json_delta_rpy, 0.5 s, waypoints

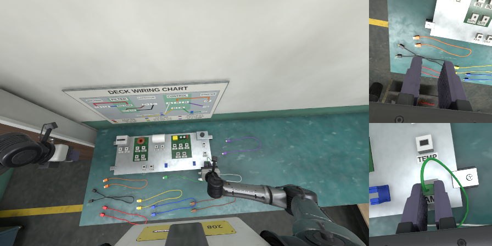R 240 -144 58, 60 0 -80, 0 -100 0, 13. L 300 450 337, 0 0 -100, 0 -100 0, 24. Base. Head -4 69. Camera 216 -4 852, 36 -2 -93, -6 -100 0

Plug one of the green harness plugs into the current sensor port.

{"right": {"position": {"x": -0.1, "y": 0.2, "z": 3.6}, "rotation": {"roll": 0.3, "pitch": 4.3, "yaw": 0.0}, "grip": 0.00}, "left": {"position": {"x": 0.0, "y": 0.3, "z": 0.0}}, "base": {"forward": 0.0, "left": 0.2, "turn_left": 0.0}}
